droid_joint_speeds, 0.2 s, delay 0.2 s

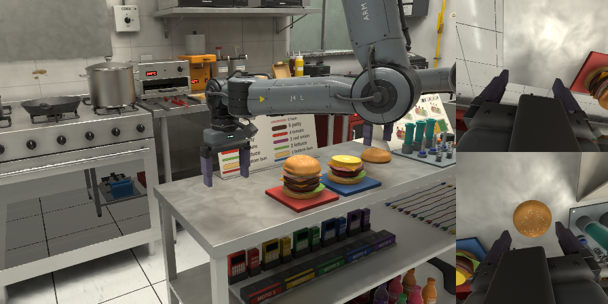R joints -6 -1 20 93 -18 -87 -1, 376 -344 875, 0 0 -100, 0 -100 0, 94. L joints -21 -10 23 114 -18 -91 -6, 284 329 916, 0 0 -100, 1 -100 0, 94. Torso joints 630. Base. Camera -453 735 1246, 83 -46 -30, -50 -87 -3

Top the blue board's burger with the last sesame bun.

[0.01, 0.12, -0.14, -0.24, 0.06, 0.20, 0.04, 0.00, 0.00, 0.00, 0.00, 0.00, 0.00, 0.00, 0.00, 0.00, 0.000, 0.000, 0.000, 0.00]
